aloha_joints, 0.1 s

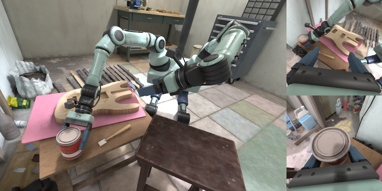R joints 30 53 16 70 125 12 13, 607 -358 71, 81 7 -58, 8 -100 0, 78. L joints -18 48 1 54 32 78 77, 445 -111 302, -28 -77 -57, -94 34 0, 94. Torso joints 20. Camera 878 -61 546, -83 -13 -55, -23 97 11
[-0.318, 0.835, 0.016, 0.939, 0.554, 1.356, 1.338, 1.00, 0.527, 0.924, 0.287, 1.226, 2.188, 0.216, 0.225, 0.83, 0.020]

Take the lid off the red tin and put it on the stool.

[-0.318, 0.834, 0.016, 0.941, 0.554, 1.354, 1.337, 1.00, 0.527, 0.917, 0.287, 1.232, 2.190, 0.219, 0.225, 0.72, 0.020]
